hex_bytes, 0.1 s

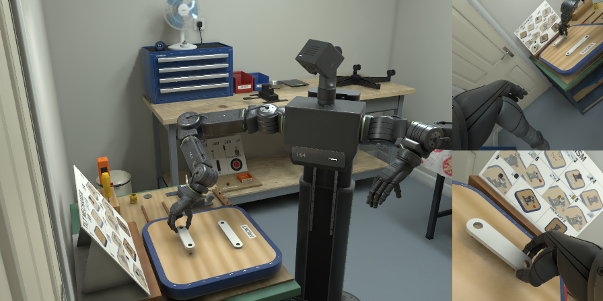R -166 786 1273, 1 100 -2, -94 0 -35, 25, tips 12 21 104, 21 59 105, 5 58 105, -8 35 48, -18 35 44. L 434 560 1049, 0 100 0, 93 0 37, 81, tips 13 10 103, 18 -89 104, 3 -90 105, -11 -90 102, -24 -88 86. Base. Camera 890, 0 36 93, 100 1 0

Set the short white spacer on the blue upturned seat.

8047FF826800800800DE5800800800800800800800800800800800800800800800800800800800800800000800800800800800800800800800800800800800800800800800800
